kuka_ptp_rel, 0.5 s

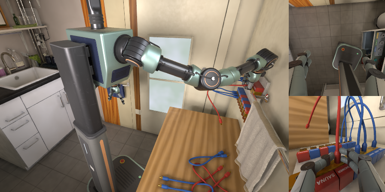R joints 48 47 50 54 -85 -50, 631 -587 1120, 49 18 -85, 78 35 52, 9, tips 0 -13 144, 12 13 146, -12 15 146. L joints -26 5 121 5 -95 107, 271 259 837, 0 0 -100, 25 -97 0, 126, tips 0 75 145, 12 -74 147, -12 -74 147. Torso joints 825. Base. Camera -367 -660 1523, 64 58 -51, 67 -75 -2

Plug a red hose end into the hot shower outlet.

R: PTP_REL {A1 -5.15, A2 1.44, A3 8.19, A4 4.48, A5 -2.73, A6 4.67}
R: GRIP(0.0)
L: PTP_REL {A1 -0.39, A2 1.10, A3 0.13, A4 1.17, A5 0.43, A6 0.60}
SET_base({forward 0.6, left -0.9, turn_left -0.06})
